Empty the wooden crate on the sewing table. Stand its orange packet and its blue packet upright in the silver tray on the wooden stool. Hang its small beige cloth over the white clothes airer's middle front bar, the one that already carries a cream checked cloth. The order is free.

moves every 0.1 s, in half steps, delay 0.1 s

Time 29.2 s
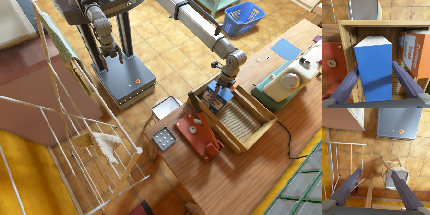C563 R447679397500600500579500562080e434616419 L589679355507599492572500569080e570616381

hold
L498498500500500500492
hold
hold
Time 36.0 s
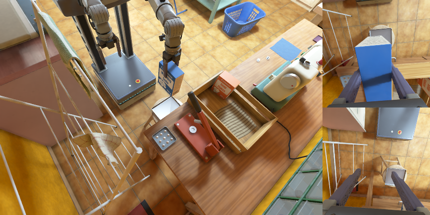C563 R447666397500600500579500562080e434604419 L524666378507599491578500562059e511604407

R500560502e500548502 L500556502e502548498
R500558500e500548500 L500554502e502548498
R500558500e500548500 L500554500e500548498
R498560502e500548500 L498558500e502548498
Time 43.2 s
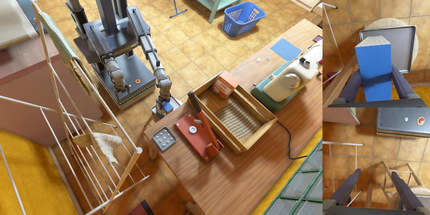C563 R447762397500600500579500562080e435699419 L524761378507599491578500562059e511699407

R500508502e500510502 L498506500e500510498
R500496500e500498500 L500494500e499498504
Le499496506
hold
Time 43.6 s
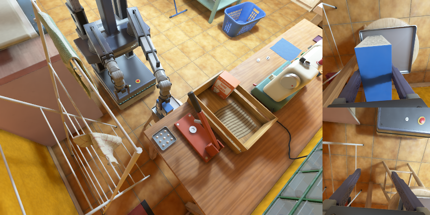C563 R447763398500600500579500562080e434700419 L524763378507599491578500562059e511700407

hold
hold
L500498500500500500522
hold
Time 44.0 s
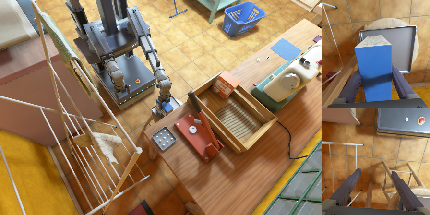C563 R447762397500600500579500562080e434700419 L525762378507599491578500562059e511700407

hold
hold
hold
hold
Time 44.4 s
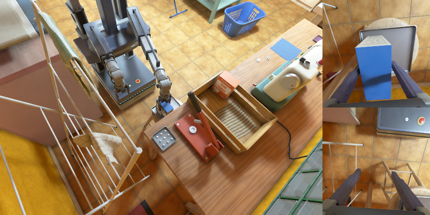C563 R447762397500600500579500562080e434700419 L525762378507599491578500562080e511700407

hold
hold
hold
R500494500 L500494502
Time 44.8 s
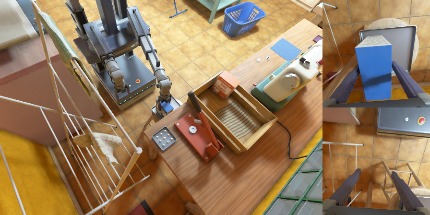C563 R447762397500600500579500562080e434700419 L525762378507599491578500562080e511700407

R500486500e500488500 L500486502e500488502
R500478502e500480500 L500478500e500480502
R500470502e500472500 L500470500e500472500
R500462502e500464500 L500462500e500464500
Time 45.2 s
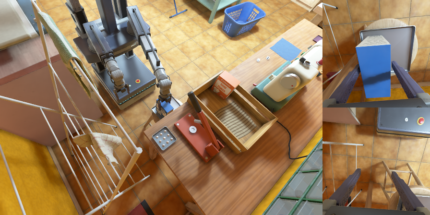C563 R447760397500600500579500562080e434698419 L525760378507599491578500562080e511698407

R500456500e502456500 L500454502e500456502
R500450500e502454500 L500450500e498454502
R500444500e502452500 L500444500e498452502
R500438500e500452500 L500438500e497452505
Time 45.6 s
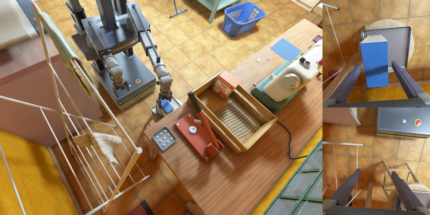C563 R447752397500600500579500562080e434690419 L525752378507599491578500562080e511690407

R500436500e500452500 L500436502e497452505
R500438500e500452500 L500438500e498452502
R500436502e500452500 L500438500e498452502
R500436502e500452500 L500436500e498452502
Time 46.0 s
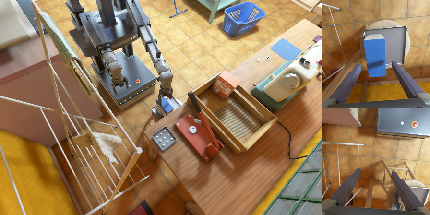C563 R447742397500600500579500562080e434680419 L525742378508599490578500562080e511680407

R500436500e500452500 L500436502e498452502
R500436500e500452500 L500436500e498452502
R500438500e500452500 L500438500e500452500
R500438502e500452500 L500438500e500452500
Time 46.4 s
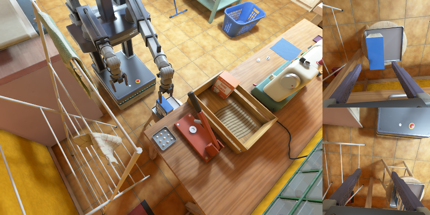C563 R447732397500600500579500562080e434670419 L525732378508599490578500562080e511670408

R500438500e500452500 L500438502e498452502
R500436500e500452500 L500436502e498452502
R500436500e500452500 L500436500e498452502
R500434502e500452500 L500436500e498452502
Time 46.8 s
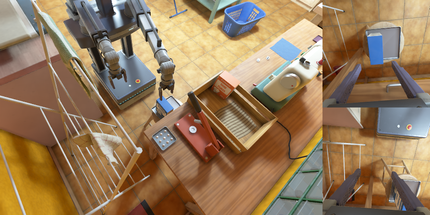C563 R447722397500600500579500562080e434660419 L524722378508599490578500562080e511660408

R500438502e500452500 L500438500e500452500
R500438500e500452500 L500438502e500452502
R500438500e500452500 L500438502e500452502
R500436500e500452500 L500436500e498452502
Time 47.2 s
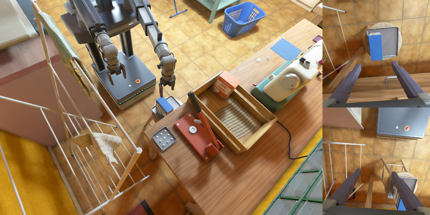C563 R447712397500600500579500562080e434650419 L525712378508599490578500562080e511650407

R500436502e500452500 L500436500e498452500
R500436502e500452500 L500436500e498452500
R500438500e500452500 L500438502e500452502
R500438500e500452500 L500438500e500452502
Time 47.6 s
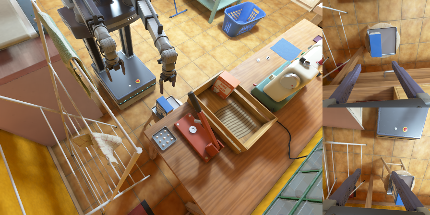C563 R447702397500600500579500562080e434640419 L525702378508599490578500562080e511640407

R500436500e500452500 L500436500e500452502
R500436502e500452500 L500436500e498452502
R500438502e500452500 L500438502e498452502
R500436500e500452500 L500436502e498452502
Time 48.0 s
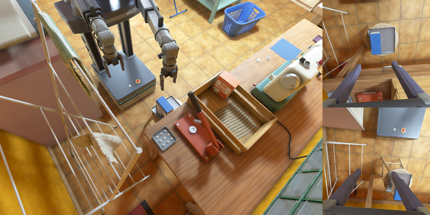C563 R447692397500600500579500562080e434630419 L525692378508599490578500562080e511630407

R500438500e500452500 L500438502e500452502
R500438500e500452500 L500438500e500452500
R500438502e500452500 L500438500e500452500
R500438502e500452500 L500438500e498452500
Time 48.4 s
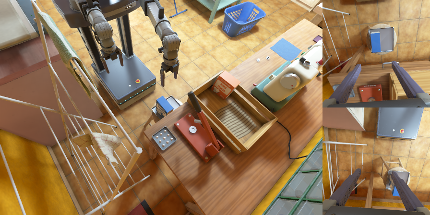C563 R447682397500600500579500562080e434620419 L525682378508599490578500562080e511620408

R500440502e500452500 L500440500e500452500
R500444500e500452500 L500444500e500452500
R500452500e500454500 L500452502e502454500
R500464500e500466500 L500464502e500466500
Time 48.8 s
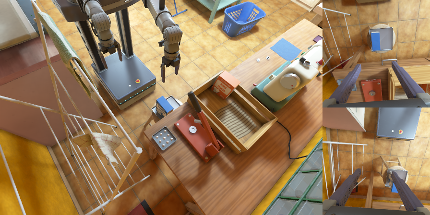C563 R447672397500600500579500562080e434610419 L524672378508599490578500562080e511610407

R500476502e500478500 L500476502e500478500
R500486500e500488500 L500486500e500488500
hold
hold
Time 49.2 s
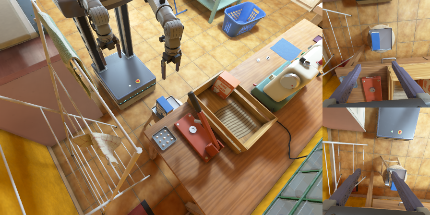C563 R447667397500600500579500562080e434604419 L525666378507599491578500562080e511604407

hold
R500498502 L521498502
L547498504500498502500
L580498504502498502500
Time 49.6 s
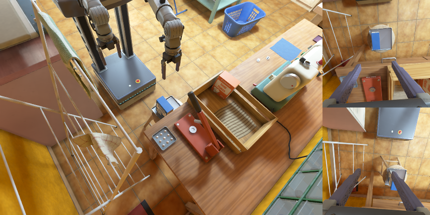C563 R447667397500600500579500562080e434604419 L525666378507599491578500562080e512604407

L600500505503498504500
L612500505505496503500
L615500506
L612498505504498501500
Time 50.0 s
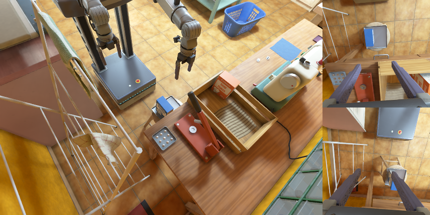C563 R447667397500600500579500562080e434604419 L544666379505600493577501564080e529604406

L613498506502498502500
L612498505503496504500
L612498505503496504500
L612498505504496501500
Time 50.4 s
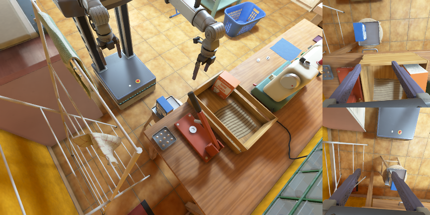C563 R447667397500600500579500562080e434604419 L566667380503600495576501565080e551604404

L612498505504496501500
L611498505504496501500
L609498505502498502500
L600498505502498502500
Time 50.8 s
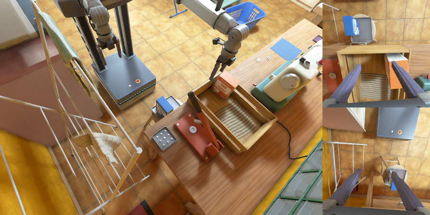C563 R447667397500600500579500562080e434604419 L589667380502600498574500567080e572604401

L586498505502498502500
L562498503502498502500
L539498503
L516498501
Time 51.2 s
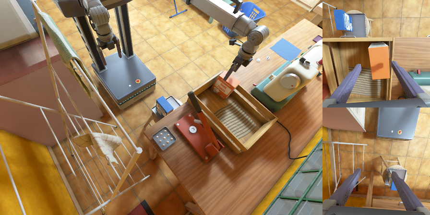C563 R447667397500600500579500562080e434604419 L607667381500600499573500568080e590604400

hold
L500498500
hold
hold
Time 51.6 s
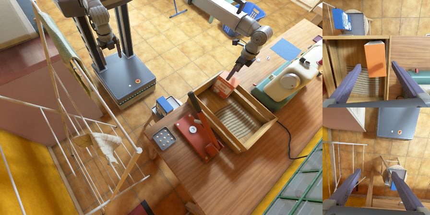C563 R447667397500600500579500562080e434604419 L609667381500600500573500568080e592604400

R500502500 L498502500
R500516500e500518500 L498516500e500518498
R500534500e500534500 L500534502e500534500
R500550502e500546500 L500550502e502546500
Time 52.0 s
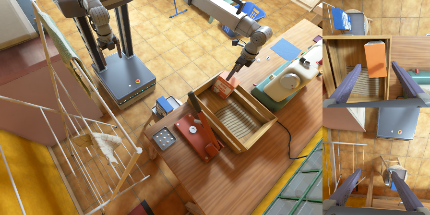C563 R447668397500600500579500562080e434605419 L609668381500600500573500568080e592605400

R498556502e500548500 L500554502e502548500
R498554502e500548500 L498552500e500548498
R498546500e500548500 L498546500e500548498
R500530500e500532500 L500528500e500532498
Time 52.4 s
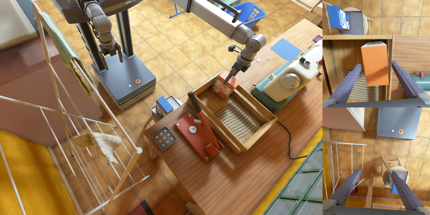C563 R447678397500600500579500562080e434615419 L609678381500600500573500568080e592615400

hold
hold
hold
hold
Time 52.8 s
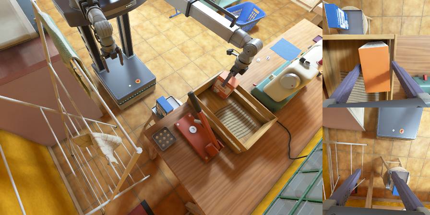C563 R447682397500600500579500562080e434619419 L609682381500600500573500568080e592619400

L498498500500500500491
hold
hold
hold
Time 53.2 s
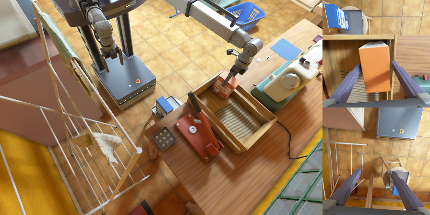C563 R447682397500600500579500562080e434619419 L609682381500600500573500568077e592619400

L500498502500500500491
hold
L500498502500500500491
hold
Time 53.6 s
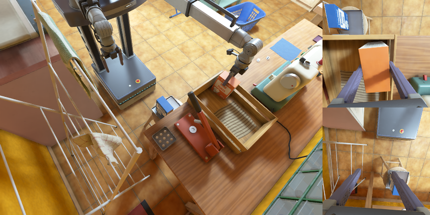C563 R447682397500600500579500562080e434619419 L609682381500600500573500568062e592619400

hold
hold
L500498500500500500491
hold
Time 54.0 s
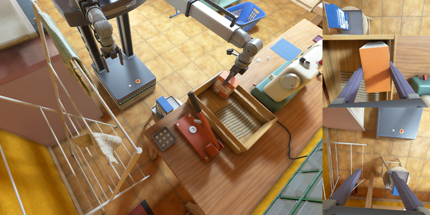C563 R447682397500600500579500562080e434619419 L609682381500600500573500568059e592619400

hold
hold
R498496500 L498496500
R498490500e500492500 L498488500e500492500
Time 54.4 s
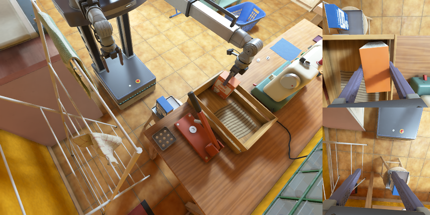C563 R447682397500600500579500562080e434619419 L609682381500600500573500568059e592619400

R500476500e500478500 L498474500e500478500
R500460502e500464500 L498458502e500464500
R498444502e500454500 L498444502e500454500
R498434502e500450500 L500432502e500450500
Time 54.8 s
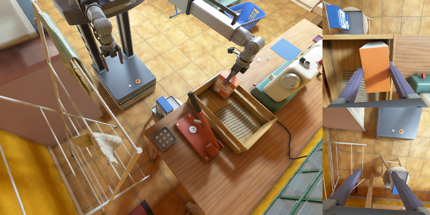C563 R447678397500600500579500562080e435615419 L609678381500600500573500568059e592615400

R498434500e500450500 L500432500e500450500
R500434500e500452500 L500432500e500452500
R498436500e500452500 L498432502e500452500
R498436502e500452500 L498434502e500452500
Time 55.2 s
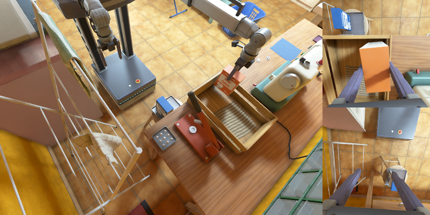C563 R447668397500600500579500562080e434605419 L609668381500600500573500568059e592605399

R498438502e500452500 L498434502e500452500
R500438502e500452500 L498434500e500452498
R500442500e500452500 L498440500e500452498
R498454500e500456500 L498452500e500456498
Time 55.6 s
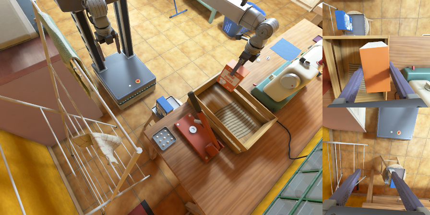C563 R447658397500600500579500562080e434595419 L609658381500600500573500568059e592595400

R498472500 L500470502
hold
hold
hold
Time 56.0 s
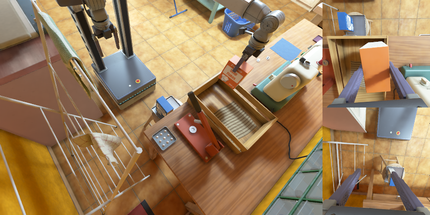C563 R447652397500600500579500562080e434589419 L609652381500600500573500568059e592589400

hold
L478496504
L457496510
L427496515500502500500
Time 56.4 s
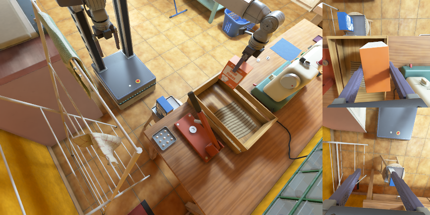C563 R447652397500600500579500562080e434589419 L608652381500600500573500568059e591589400

L410496518500504500500
L398496520500504500500
L396496520500504500500
L396496520500504500500
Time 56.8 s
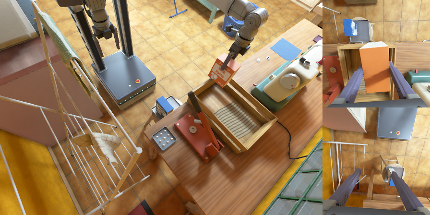C563 R447652397500600500579500562080e434589419 L592652384500600500574500567059e576589404

L398496520500504500500
L398496520500504500500
L400496520500504502500
L398496520500504502500
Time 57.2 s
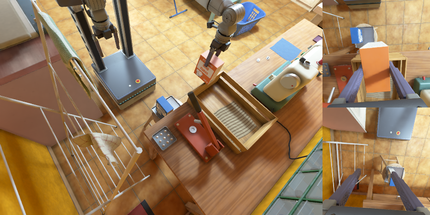C563 R447652397500600500579500562080e434589419 L571652388500600500576500565059e556589409

L402496519500504500500
L410498520
L422496516500502500500
L443498512
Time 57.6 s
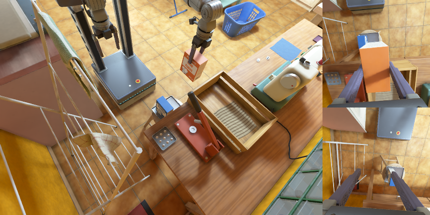C563 R447652397500600500579500562080e434589419 L552652392500600500578500563059e539589413

L465498508500502502500
L483498505
hold
hold
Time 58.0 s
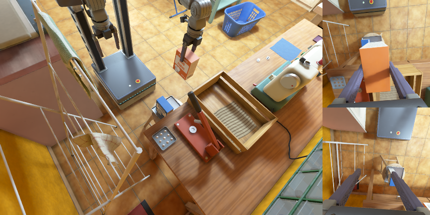C563 R447652397500600500579500562080e434589419 L544652394500600500578500562059e532589415

hold
hold
hold
hold
